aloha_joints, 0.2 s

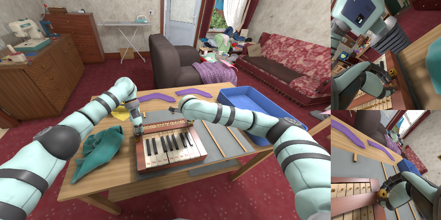R joints 65 56 -56 110 88 -132 153, 535 -243 90, 0 0 -100, 69 -72 0, 17, tips 13 24 104, 21 53 105, 5 54 105. L joints 84 15 -50 41 150 -140 -60, 527 22 89, 0 0 -100, 93 37 0, 16, tips 13 -25 104, 20 -54 105, 6 -53 105. Torso joints 202. Base. Head -12 33. Camera 175 -19 547, 70 -17 -69, -20 -98 4
[1.471, 0.254, -0.879, 0.718, 2.616, -2.447, -1.042, 0.19, 0.013, -0.025, 0.104, 0.020, -0.054, 0.105, 0.006, -0.053, 0.105, 1.129, 0.976, -0.973, 1.926, 1.528, -2.301, 2.676, 0.21, 0.013, 0.024, 0.104, 0.021, 0.053, 0.105, 0.005, 0.054, 0.105, 0.202, 0.000, 0.000, 0.000, -0.209, 0.584]

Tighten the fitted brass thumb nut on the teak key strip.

[1.468, 0.260, -0.879, 0.732, 2.618, -2.440, -1.031, 0.37, 0.013, -0.017, 0.104, 0.020, -0.061, 0.105, 0.006, -0.061, 0.105, 1.133, 0.975, -0.977, 1.928, 1.533, -2.309, 2.673, 0.04, 0.014, 0.025, 0.104, 0.021, 0.054, 0.105, 0.005, 0.053, 0.105, 0.202, 0.000, 0.000, 0.000, -0.207, 0.584]
